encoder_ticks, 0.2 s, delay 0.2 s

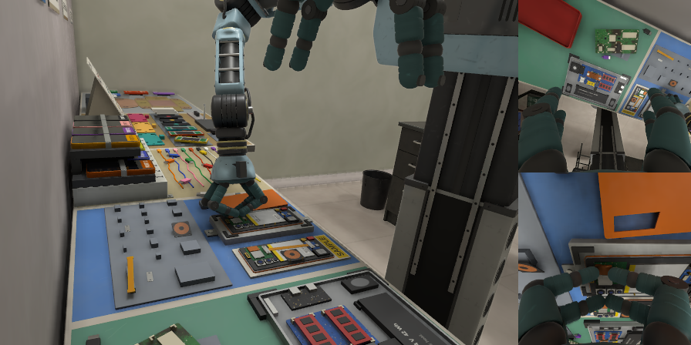R joints 39 84 -94 120 -121 33 65, 273 -294 21, 9 26 -96, -94 33 0, 9, tips 19 -14 110, 19 12 108, -19 8 106, -19 -7 106. L joints 89 19 -76 93 -90 104 -16, 449 22 350, 0 0 -100, 0 -100 0, 112, tips 19 66 131, 19 -66 131, -19 -66 131, -19 66 131. Torso joints 809. Base. Camera 726 201 356, -68 -66 -32, -71 70 7
2487,3002,977,3412,667,2427,2783,9,19,-14,110,19,12,108,-19,8,106,-19,-7,106,3063,2265,1180,3110,1023,3226,1867,112,19,66,131,19,-66,131,-19,-66,131,-19,66,131,809,0,0,2048

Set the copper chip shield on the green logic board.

2482,2988,974,3394,663,2419,2784,0,19,-8,108,19,7,105,-19,7,106,-19,-7,106,3063,2262,1180,3106,1023,3226,1866,112,19,66,131,19,-66,131,-19,-66,131,-19,66,131,809,0,0,2048
